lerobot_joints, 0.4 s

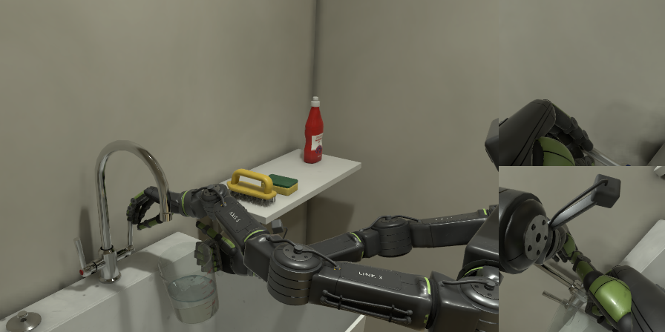R joints 75 -21 -84 44 151 35 13, 626 314 946, 37 92 8, 93 -38 1, 0, tips 66 95 79, 22 46 64, 5 46 61, -13 44 57, -29 44 52. L joints 97 29 -91 54 27 -46 40, 792 315 983, 55 47 -69, -82 15 -55, 1, tips 15 -38 124, 21 -56 126, 4 -51 123, -12 -57 122, -28 -59 110. Torso joints 245. Camera -94 1032 1520, 58 -75 -33, -79 -61 0
{"right_j1.pos": 75.1, "right_j2.pos": -21.5, "right_j3.pos": -84.3, "right_j4.pos": 44.2, "right_j5.pos": 151.5, "right_j6.pos": 35.1, "right_j7.pos": 12.5, "right_grip.pos": 0, "right_thumb_x.pos": 65.6, "right_thumb_y.pos": 95.4, "right_thumb_z.pos": 78.6, "right_index_x.pos": 22.0, "right_index_y.pos": 45.5, "right_index_z.pos": 64.4, "right_middle_x.pos": 4.9, "right_middle_y.pos": 46.1, "right_middle_z.pos": 61.3, "right_ring_x.pos": -12.7, "right_ring_y.pos": 44.2, "right_ring_z.pos": 56.5, "right_little_x.pos": -28.8, "right_little_y.pos": 43.6, "right_little_z.pos": 52.1, "left_j1.pos": 96.9, "left_j2.pos": 29.0, "left_j3.pos": -90.7, "left_j4.pos": 53.8, "left_j5.pos": 27.5, "left_j6.pos": -45.6, "left_j7.pos": 39.9, "left_grip.pos": 1, "left_thumb_x.pos": 14.8, "left_thumb_y.pos": -37.7, "left_thumb_z.pos": 124.4, "left_index_x.pos": 21.1, "left_index_y.pos": -56.0, "left_index_z.pos": 125.8, "left_middle_x.pos": 4.2, "left_middle_y.pos": -50.7, "left_middle_z.pos": 123.3, "left_ring_x.pos": -12.3, "left_ring_y.pos": -56.7, "left_ring_z.pos": 121.8, "left_little_x.pos": -27.6, "left_little_y.pos": -58.7, "left_little_z.pos": 109.5, "t1.pos": 245.4}

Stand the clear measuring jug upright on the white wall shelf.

{"right_j1.pos": 75.2, "right_j2.pos": -21.6, "right_j3.pos": -84.1, "right_j4.pos": 44.0, "right_j5.pos": 151.8, "right_j6.pos": 34.9, "right_j7.pos": 12.5, "right_grip.pos": 0, "right_thumb_x.pos": 65.0, "right_thumb_y.pos": 95.8, "right_thumb_z.pos": 79.5, "right_index_x.pos": 22.4, "right_index_y.pos": 47.0, "right_index_z.pos": 60.6, "right_middle_x.pos": 5.6, "right_middle_y.pos": 47.9, "right_middle_z.pos": 57.7, "right_ring_x.pos": -12.6, "right_ring_y.pos": 46.4, "right_ring_z.pos": 54.6, "right_little_x.pos": -28.9, "right_little_y.pos": 44.1, "right_little_z.pos": 52.0, "left_j1.pos": 96.7, "left_j2.pos": 29.9, "left_j3.pos": -90.6, "left_j4.pos": 55.4, "left_j5.pos": 27.8, "left_j6.pos": -46.5, "left_j7.pos": 39.8, "left_grip.pos": 40, "left_thumb_x.pos": 14.8, "left_thumb_y.pos": -21.7, "left_thumb_z.pos": 124.4, "left_index_x.pos": 21.1, "left_index_y.pos": -72.0, "left_index_z.pos": 125.8, "left_middle_x.pos": 4.4, "left_middle_y.pos": -81.4, "left_middle_z.pos": 126.5, "left_ring_x.pos": -12.3, "left_ring_y.pos": -68.7, "left_ring_z.pos": 121.8, "left_little_x.pos": -27.6, "left_little_y.pos": -74.7, "left_little_z.pos": 109.5, "t1.pos": 245.4}
